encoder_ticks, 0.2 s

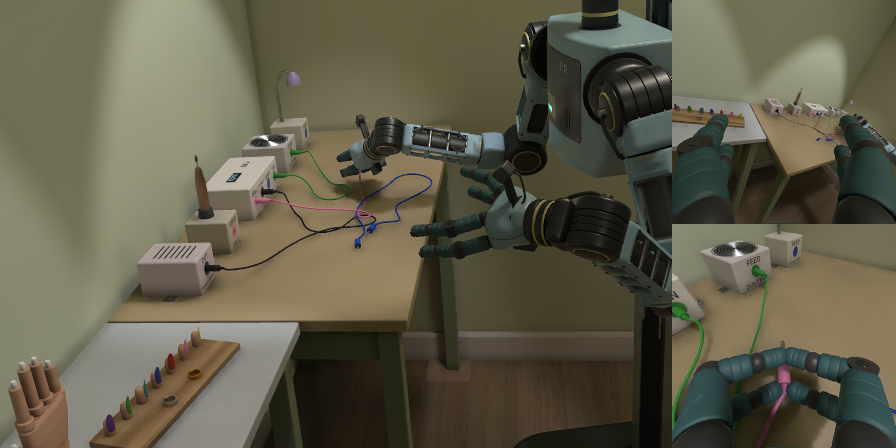R joints 0 23 10 103 -27 -77 152, 471 -550 846, 33 -78 -53, -92 -39 0, 0, tips 19 -4 110, 19 6 110, -19 10 109, -19 -9 109. L joints -9 21 57 122 -71 88 -120, 385 366 1071, 71 -70 -7, -65 -69 32, 112, tips 19 66 131, 19 -66 131, -19 -66 131, -19 66 131. Torso joints 665. Base. Camera 553 1484 1528, -1 -93 -38, -99 5 -11
2050,2314,2157,3222,1740,1167,3775,0,19,-4,110,19,6,110,-19,10,109,-19,-9,109,1941,2283,2692,3434,1238,3050,683,112,19,66,131,19,-66,131,-19,-66,131,-19,66,131,665,0,0,2048

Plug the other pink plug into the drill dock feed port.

2055,2315,2162,3234,1745,1153,3761,0,19,1,106,19,-2,103,-19,2,104,-19,-2,104,1941,2283,2692,3434,1238,3050,683,112,19,66,131,19,-66,131,-19,-66,131,-19,66,131,665,0,0,2048
